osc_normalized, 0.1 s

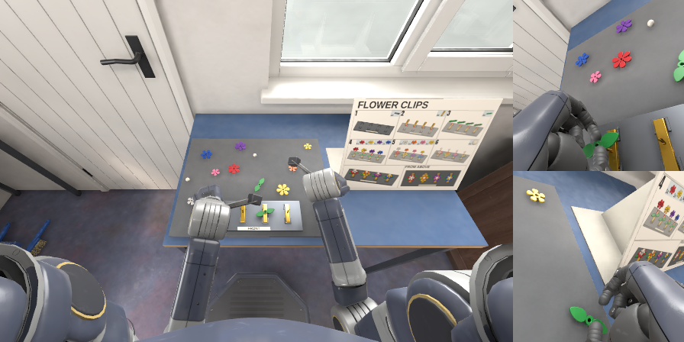R 417 -221 26, 0 0 -100, 66 -75 0, 11, tips 17 28 106, 17 66 108, 6 43 74, -10 40 66, -22 39 60. L 352 113 53, 0 0 -100, -94 -34 0, 1, tips 17 -34 107, 19 -56 108, 6 -44 64, -10 -43 57, -22 -41 52. Base. Head 0 56. Camera 103 -1 629, 56 0 -83, 0 -100 0

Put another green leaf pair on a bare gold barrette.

[0.000, 0.000, -0.002, 0.003, 0.004, -0.002, 0.76, 0.000, 0.000, 0.000, 0.000, 0.000, 0.000, 0.000, 0.000, 0.000, 0.000, 0.000, 0.000, 0.000, 0.000, 0.000, -0.001, -0.003, -0.002, 0.000, 0.000, 0.000, 1.00, 0.000, 0.000, 0.000, 0.000, 0.000, 0.000, 0.000, 0.006, 0.007, 0.000, 0.004, 0.011, 0.004, 0.005, 0.008, 0.000, 0.000, 0.000, 0.000, 0.000]
